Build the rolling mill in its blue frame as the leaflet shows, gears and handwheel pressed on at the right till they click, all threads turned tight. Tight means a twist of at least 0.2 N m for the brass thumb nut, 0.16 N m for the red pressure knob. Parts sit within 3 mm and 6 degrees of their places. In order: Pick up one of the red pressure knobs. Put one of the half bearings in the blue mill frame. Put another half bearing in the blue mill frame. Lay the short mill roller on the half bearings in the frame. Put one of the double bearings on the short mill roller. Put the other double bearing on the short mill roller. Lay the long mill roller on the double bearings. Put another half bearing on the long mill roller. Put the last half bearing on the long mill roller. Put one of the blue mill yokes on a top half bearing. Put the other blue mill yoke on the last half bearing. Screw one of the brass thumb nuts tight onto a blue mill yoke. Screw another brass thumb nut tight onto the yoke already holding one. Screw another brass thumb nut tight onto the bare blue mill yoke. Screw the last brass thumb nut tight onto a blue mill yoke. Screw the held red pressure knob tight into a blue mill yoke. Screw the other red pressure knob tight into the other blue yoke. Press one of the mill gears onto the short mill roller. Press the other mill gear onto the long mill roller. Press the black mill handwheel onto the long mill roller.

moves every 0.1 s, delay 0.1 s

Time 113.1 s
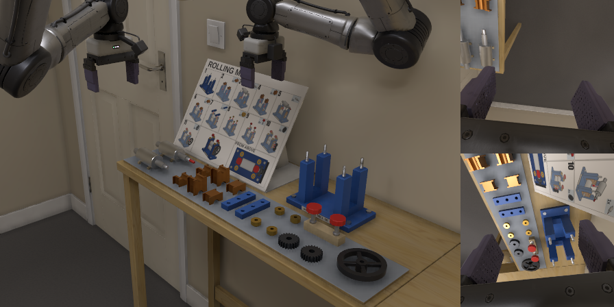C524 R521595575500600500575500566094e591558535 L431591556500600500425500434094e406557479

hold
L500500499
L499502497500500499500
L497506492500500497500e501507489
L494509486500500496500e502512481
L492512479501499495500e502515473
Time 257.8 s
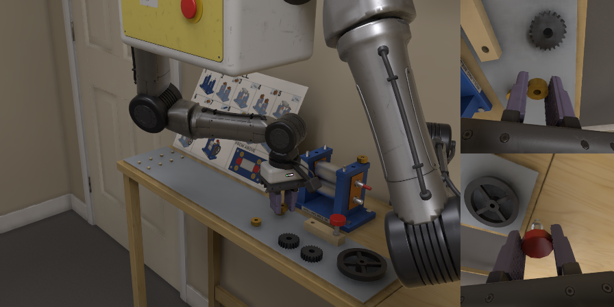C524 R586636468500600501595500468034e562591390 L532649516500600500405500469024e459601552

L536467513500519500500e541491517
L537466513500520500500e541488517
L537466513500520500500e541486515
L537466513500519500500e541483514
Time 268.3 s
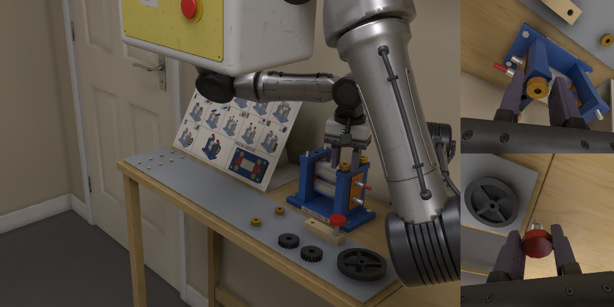C524 R586636468500600501595500468034e562591390 L566631528500600500407500536033e494589565

L500500500500469500500
L500500501500493499500
L501500501500521500500
L501500500500543500500
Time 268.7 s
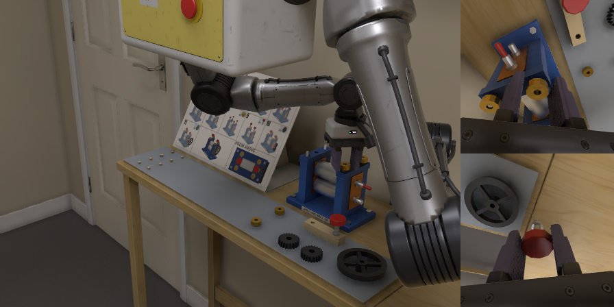C524 R587636468500600501595500468034e562591390 L566631528500600500400500495028e492592561

L501500501500553500500
L501500501500556500500e512480525
L501500500500556500500
L501500500500556500500
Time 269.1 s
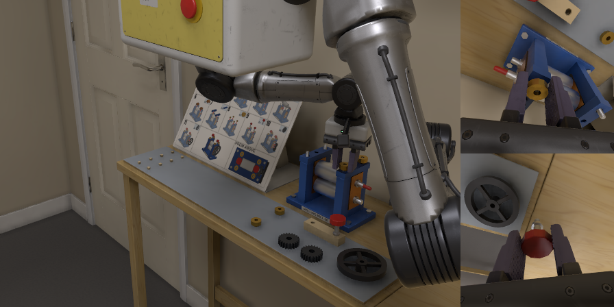C524 R586636468500600501595500468034e562591390 L566631528499600500418499557024e495587568

L501500500500556500500
L501500500500556500500e515478518
L502500500500556500500
L502500500500556501500
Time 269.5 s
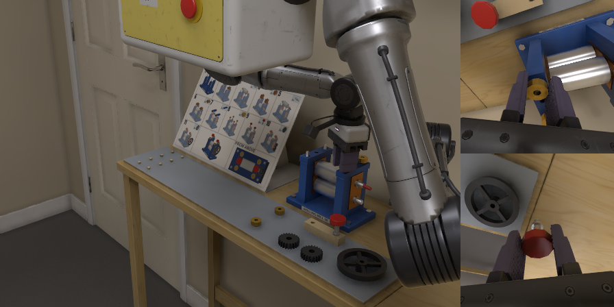C524 R586637468500600501595500468034e562591390 L566631528500600501495499600024e502576578

L502500500500556501500
L502500499499556500500
L501500499499557500500
L501500499499557500500e515478509
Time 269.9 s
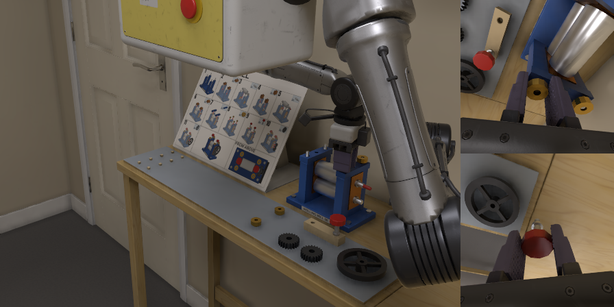C524 R586637468500600501595500468034e562591390 L566631528499600501569500572024e507568582

L501500499500556500500
L501500499500555500500
L501500499500556500500
L501500499500552501500
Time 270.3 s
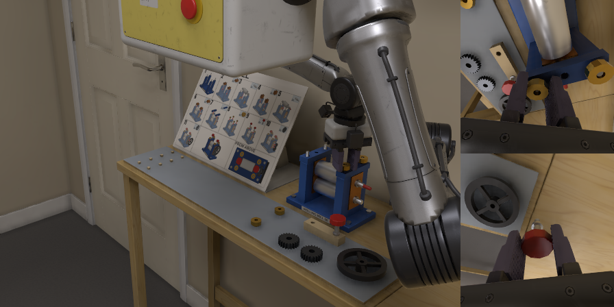C524 R586636468500600501595500468034e562592390 L566631528500600501600500509024e512561584

L500500499500533501500
hold
L500500499499502500500
hold
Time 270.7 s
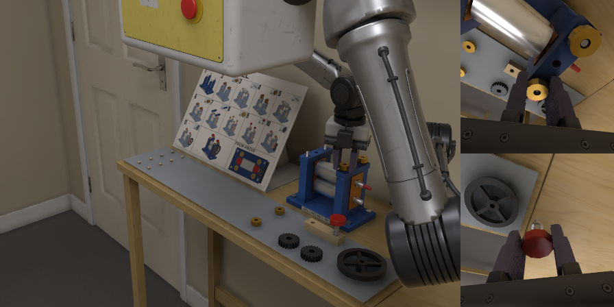C524 R587636468500600501595500468034e562592390 L566631528500600501592500460024e515557585

hold
L500500499500500500510
L500500499500496500508
L500500499500478500500
L500500499500458500500e492512497
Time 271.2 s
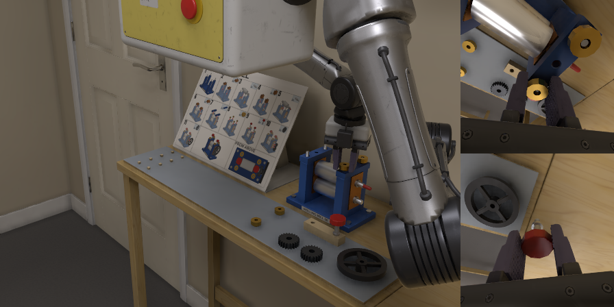C524 R587636468500600501595500468034e562592390 L566631528500600501594500465028e514558585

L500500500500449500500
L500500501500446500500
L500500501500446500500
L500500500501447500500
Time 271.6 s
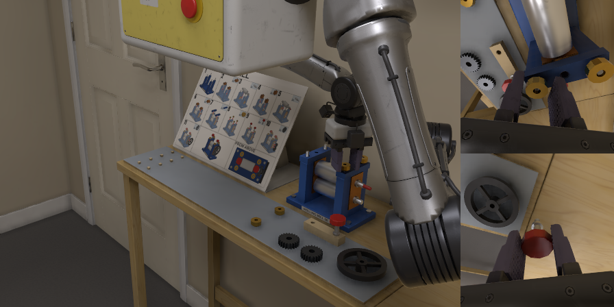C524 R587636468500600501595500468034e562591390 L566631528499600500596501529032e510563584

L500500500501447499500
L500501499500446499500e488518492
L500501500500446500500
L501500500500447500500
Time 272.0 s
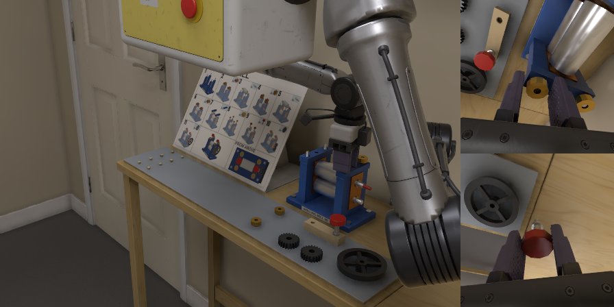C524 R586636468500600501595500468034e562591390 L566631528500600500547500588032e505572580

L500500500501447500500
L499500500501446500500
L500500500500446499500
L501500499500447499500e489517484
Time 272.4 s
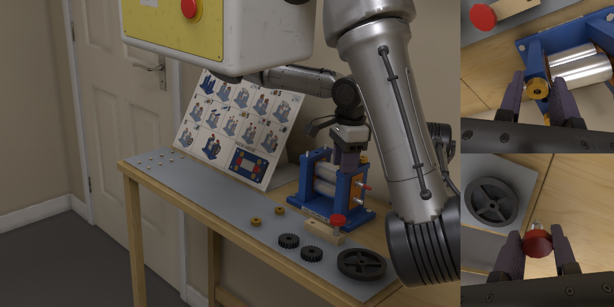C524 R586636468500600501595500468034e562591390 L566631528499600500470499596032e500580575

L500500499500447500500
L500500500501447500500
L499501500501446500500
L500500500501446500500e490517478
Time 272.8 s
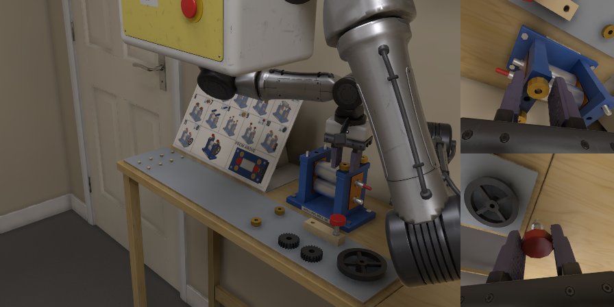C524 R587636468500600501595500468034e562591390 L566631528499600500407499538032e493590564

L501500500500447499500
L501500500500450499483
L499500499500468500500
L499500500501492500500
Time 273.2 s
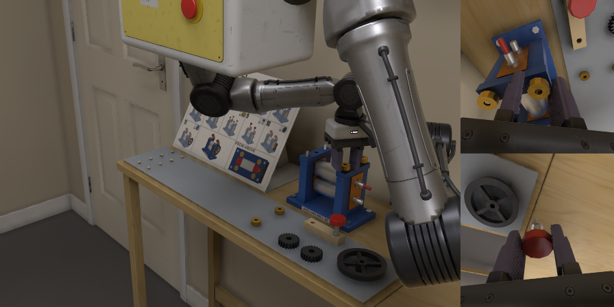C524 R586636468500600501595500468034e562592390 L566631528500600500406500465032e490596555

L501500501501520500500e505492513
L500500501500541500500
L501500501500551500500
L501500501500553500500
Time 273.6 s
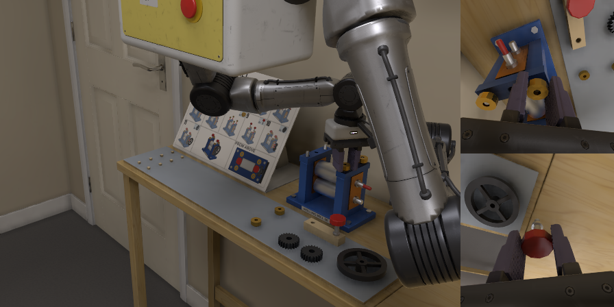C524 R586636468500600501595500468034e562591390 L566631528500600500401500490024e491593559

L501500501500553501500e513481525
L501500501500553501500
L501500501500554500500
L501500500500554500500
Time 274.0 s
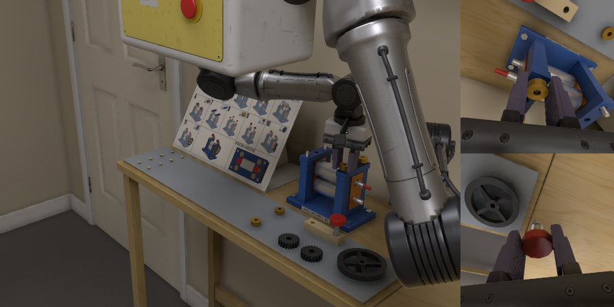C524 R586637468500600501595500468034e562591390 L566631528499600500421499562024e496586569

L502500500500553500500e514479518
L502500500500553500500
L502500500500553500500
L502500500500554500500
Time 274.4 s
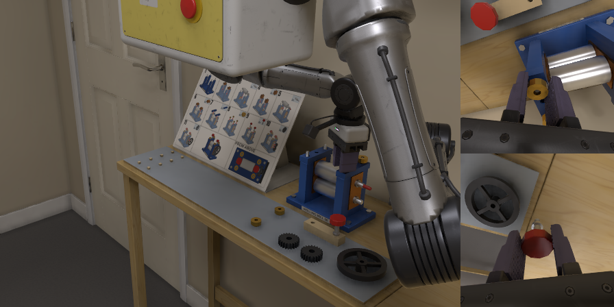C524 R586637468500600501595500468034e562591390 L566631528500600501496499600024e502576578

L502500500500554500500
L502500499500553500500
L502500499499553500500e515479509
L501500499499553500500
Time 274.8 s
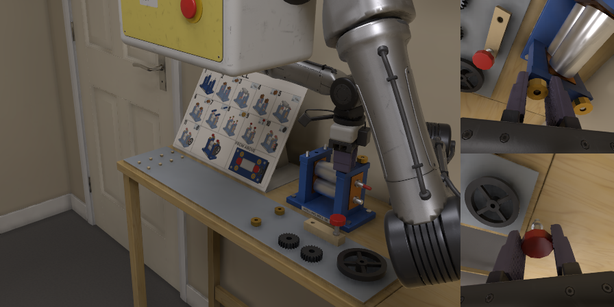C524 R586637468500600501595500468034e562591390 L566631528500600501559500580024e506570581

L501500499500554500500
L501500499500553501500
L501500499500553501500
L501500499499553500500
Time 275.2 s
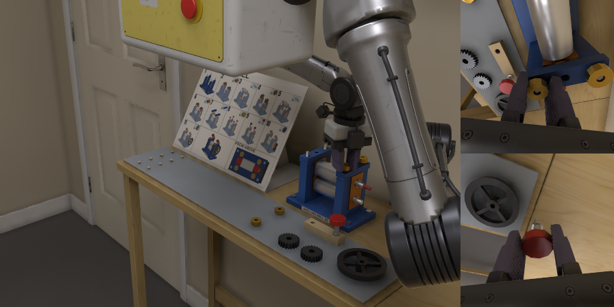C524 R586636468500600501595500468034e562591390 L566631529500600501600500507024e513560584

L501500499499553500500
L500500499500550500500e514481501
L500500499500532500500
hold
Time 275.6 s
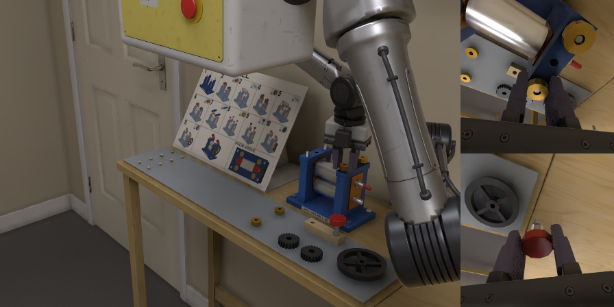C524 R587636468500600501595500468034e562591390 L566631528500600500579500439024e517553585

hold
hold
L500500499500500500510
L500500499500497500508
L500500499500479500500
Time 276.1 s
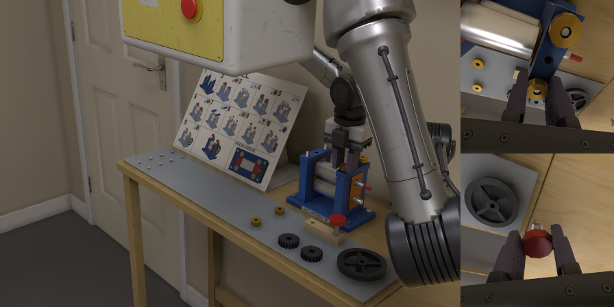C524 R587636468500600501595500468034e562591390 L566631528500600500577500437024e517553585

L500500499500459500500
L500500499500449500500
L500500500500447500500
L500500501500448500500
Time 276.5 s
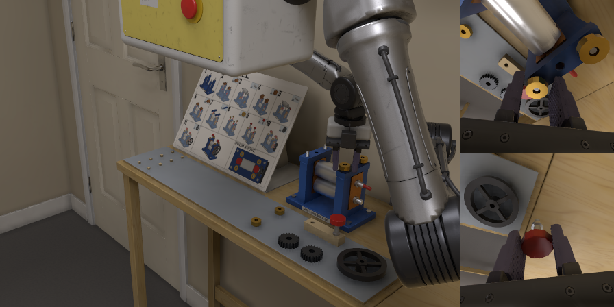C524 R587636468500600501595500468034e562591390 L566631528500600500599500489032e514558585

L500501501500448500500e489516496
L500501500501448500500
L500500500501449500500
L500500499500449500500
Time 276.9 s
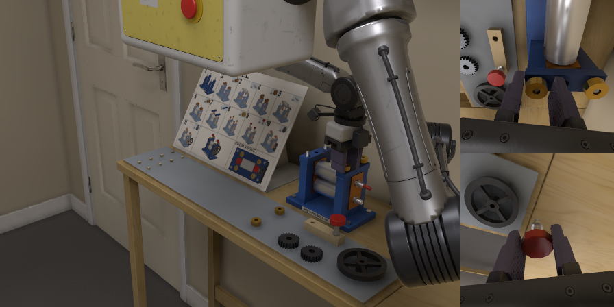C524 R587636468500600501595500468034e562591390 L566631528500600500580500560032e509566583

L500500500500448499500
L500500500500448499500
L500501500500448500500e489517490
L500501500500449500500
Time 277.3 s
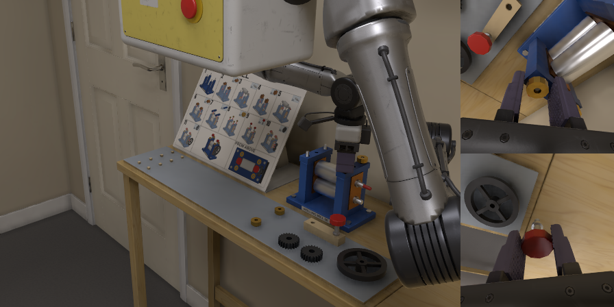C524 R586636468500600501595500468034e562591390 L566631528500600500506500600032e502576578

L500500500501449500500
L499500499500448500500
L500500499500448500500
L500500500501448500500e490516483
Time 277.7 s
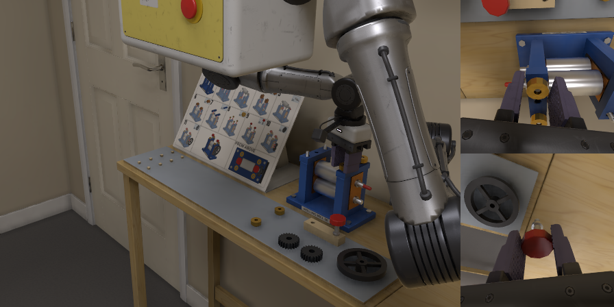C524 R587636468500600501595500468034e562592390 L566631528499600500443500582032e498582573

L501500500501449500500
L500500500501449499500
L500501500500449499500
L500500500500449499500e490516477
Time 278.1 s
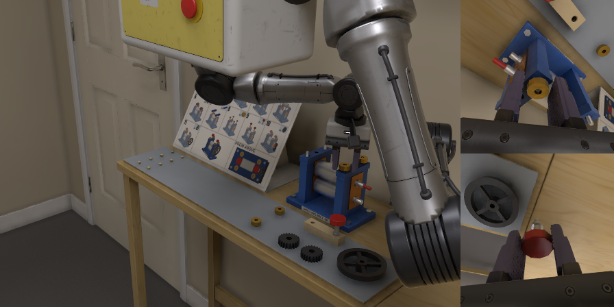C524 R586636468500600501595500468034e562591390 L566631528500600500401500511032e493591562

L500500500500452500483
L500500500500469500500
L500501499501492500500
L500500500501519500500
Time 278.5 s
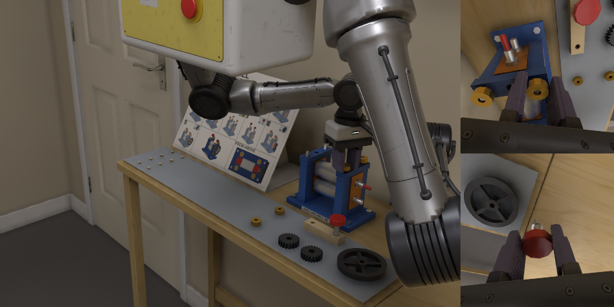C524 R586636468500600501595500468034e562591390 L566631528500600500406500467025e490595556

L501500500500540500500e508487523
L501500500500550500500
L501500500500552500500
L501500500500553500500
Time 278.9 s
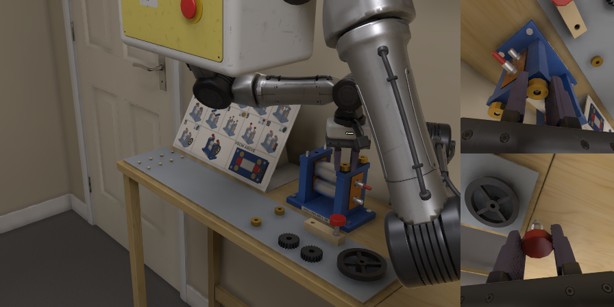C524 R586637468500600501595500468034e562591390 L566631528500600501402500521024e493591563

L501500500500552500500e512480522
L501500500500552501500
L501500500500552501500
L501500500500552500500
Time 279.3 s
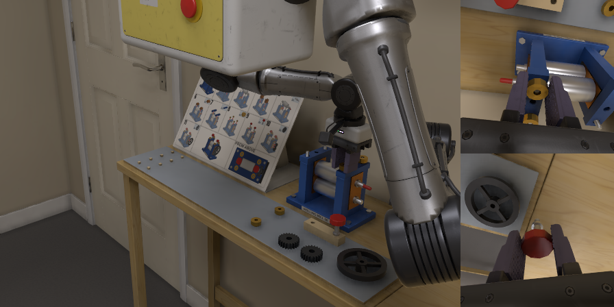C524 R586637468500600501595500468034e562591390 L566631528500600501452499587024e499581573

L501500500500552500500
L501500500500552500500e514480514
L501500500500552500500
L501500500500552501500
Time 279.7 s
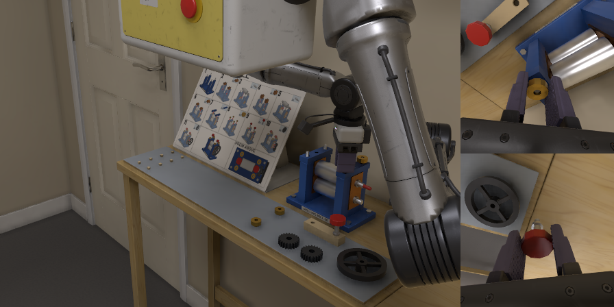C524 R586637468500600501595500468034e562591390 L566631528500600501516499599024e502576578

L501500499500552501500
L501500499499552500500
L501500499499552500500e514479508
L501500499500552500500
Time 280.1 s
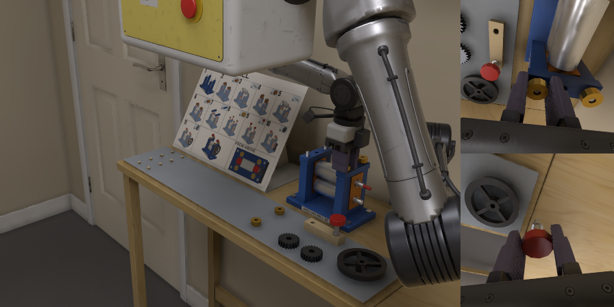C524 R586636468500600501595500468034e562591390 L566631528500600500579500561024e507568582

L501500499500552500500
L501500499500551501500
L501500499500551501500
L501500499499551500500
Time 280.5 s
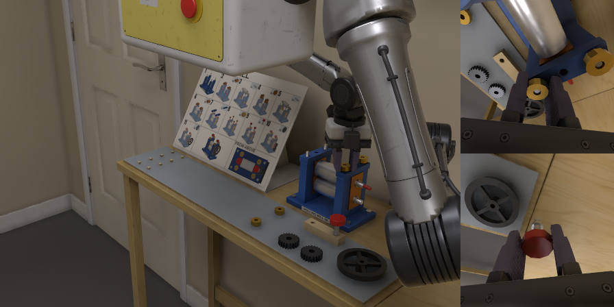C524 R586636468500600501595500468034e562591390 L566631528500600501600500490024e513560584

L500500499499548500500
L500500499500531500500
hold
hold
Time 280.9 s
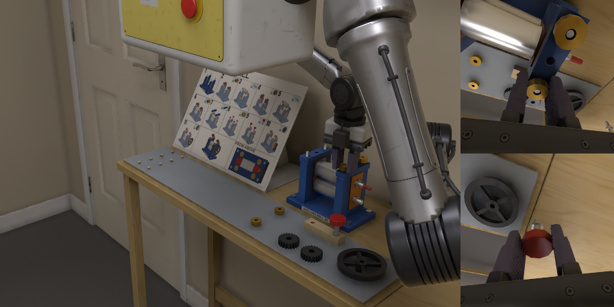C524 R587636468500600501595500468034e562591390 L566631528500600500579500439024e517554585

hold
L500500499500500500510
L500500499500497500508
L500500499500479500500
L500500499500459500500e493511499
L500500501500450500500
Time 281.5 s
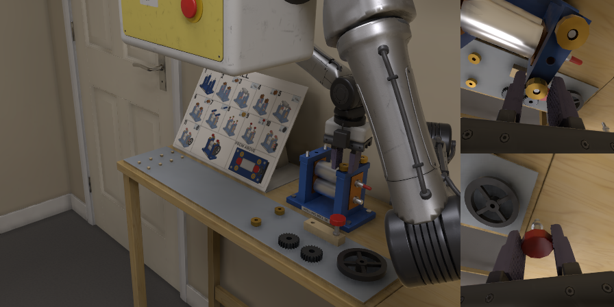C524 R587636468500600501595500468034e562591390 L566631528500600500586500449034e516555585

L500500501500449500500
L500500500501448500500
L500501500501448500500
L500500500500448500500
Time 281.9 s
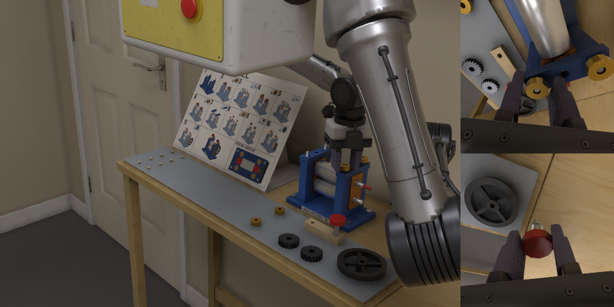C524 R586636468500600501595500468034e562591390 L566631528500600500598500521032e512562584

L500500501500448500500
L500500500500448500500e489516493
L500501500501449499500
L500500500501449499500
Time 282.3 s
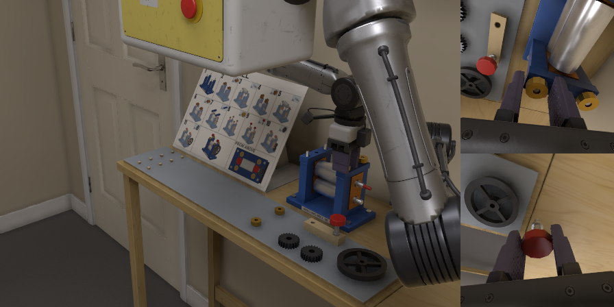C524 R586636468500600501595500468034e562591390 L566631528499600500556500583032e506570581

L499500499500448500500
L500500500500448500500
L500501500500449500500e489517487
L500500500500448500500
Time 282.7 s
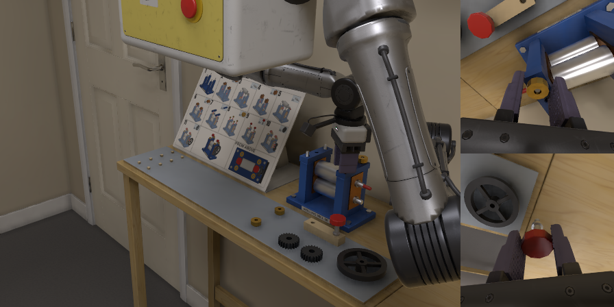C524 R587636468500600501595500468034e562591390 L566631528499600500483500599032e501578576

L500500500500448499500
L500500499501448499500
L500500499501449500500e491517482
L501500500500449500500
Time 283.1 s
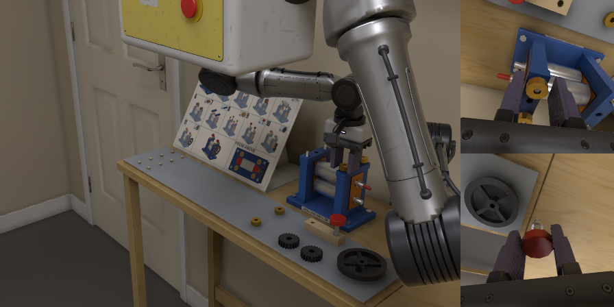C524 R586636468500600501595500468034e562591390 L566631528500600500420500560032e496586569

L501500501500448500500
L500500500500448500500
L499501499501452500483e491513477
L500501499501469500500
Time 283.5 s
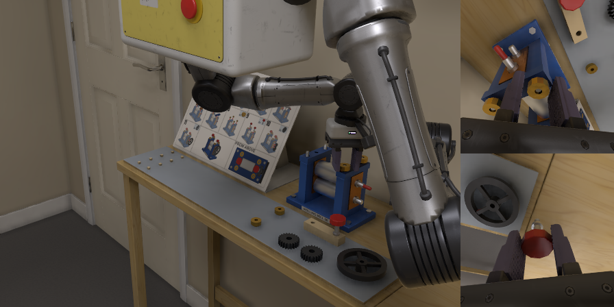C524 R586636468500600501595500468034e562592390 L566631528499600500401499488032e492593560

L500500500501491500500
L500499501500517500500
L500500500500535500500
L501500501500543500500e508486523
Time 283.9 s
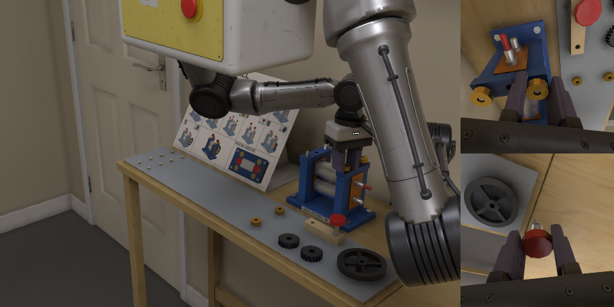C524 R587636468500600501595500468034e562591390 L566631528499600500404499471025e491594557

L501500501500545500500
L501500501500546500500
L501500501500545500500
L501500500499545500500e511483520
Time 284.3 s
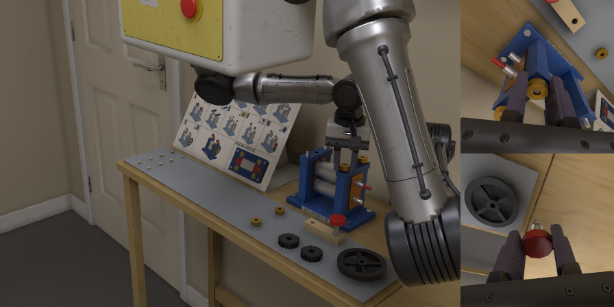C524 R586637468500600501595500468034e562591390 L566631528499600501406499534025e494588566

L501500500499543500500
L501500500500528500500
hold
hold
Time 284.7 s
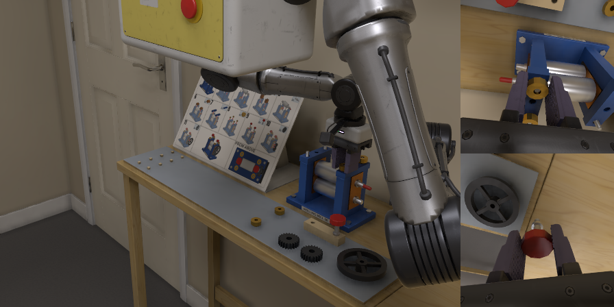C524 R586636468500600501595500468034e562591390 L566632529500600501437499578025e498583572

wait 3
L500499498
hold
hold
L500499498500520501500
L500499498499537501510
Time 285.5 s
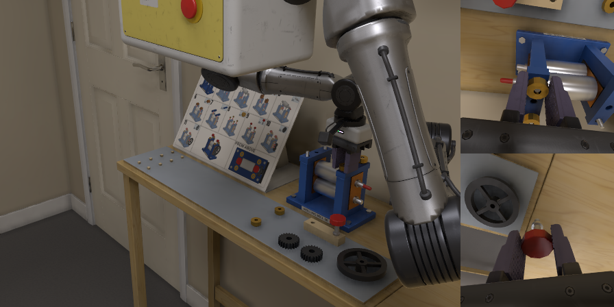C524 R586636468500600501595500468034e562591390 L566632528500600501440499580025e498583573

L501499499499529500500
hold
hold
hold
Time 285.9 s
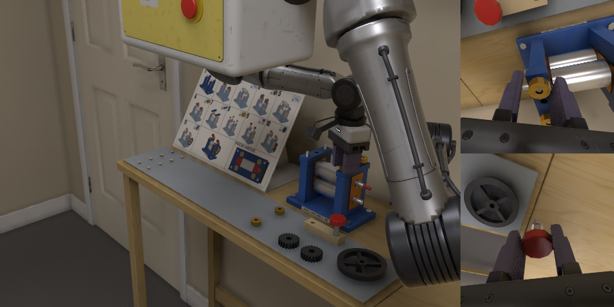C524 R587636468500600501595500468034e562591390 L566631528500600500469500595034e500579575

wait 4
L500500501
hold
hold
hold
L500490500
